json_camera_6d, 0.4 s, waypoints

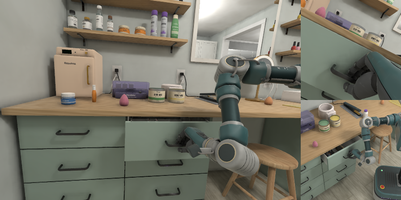R 115 180 525, -38 62 69, -7 -76 65, 6, tips 15 34 124, 21 55 126, 4 53 125, -12 55 121, -27 59 109. Camera 915, 5 -99 -16
{"arm": {"position": [0.115, 0.180, 0.525], "rotation": [-0.923, -0.196, -0.331, -0.071, -0.759, 0.647], "gripper": 0.006, "thumb": [0.015, 0.034, 0.124], "index": [0.021, 0.055, 0.126], "middle": [0.004, 0.053, 0.125], "ring": [-0.012, 0.055, 0.121], "little": [-0.027, 0.059, 0.109]}}

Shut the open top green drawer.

{"arm": {"position": [0.105, 0.167, 0.594], "rotation": [-0.922, -0.155, -0.353, -0.050, -0.860, 0.508], "gripper": 0.000, "thumb": [0.015, 0.040, 0.124], "index": [0.021, 0.050, 0.125], "middle": [0.004, 0.050, 0.125], "ring": [-0.012, 0.050, 0.122], "little": [-0.027, 0.053, 0.109]}}
